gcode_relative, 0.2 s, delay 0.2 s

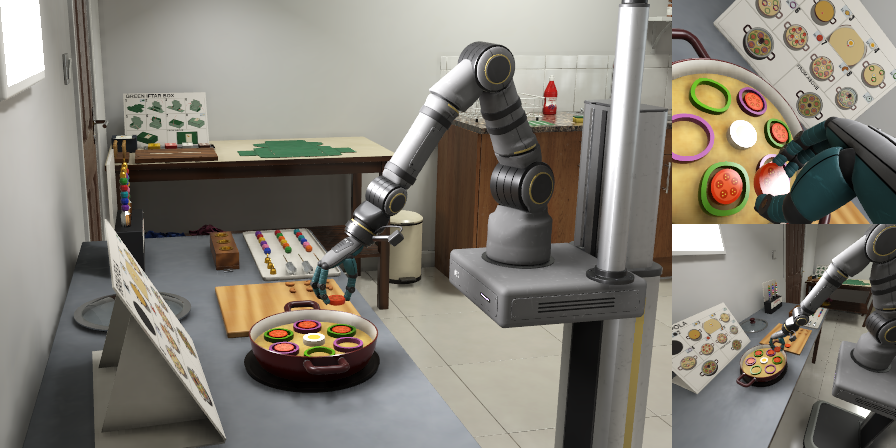R 465 70 913, 0 0 -100, 99 10 0, 28, tips 13 18 104, 18 60 106, 3 59 105. Base. Camera 782 1509 1424, -21 -95 -24, -98 21 0

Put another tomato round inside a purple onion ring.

G91 G1 X-0.5 Y29.3 Z-5.6 A-0.1 B-0.3 C-5.0 S14.0
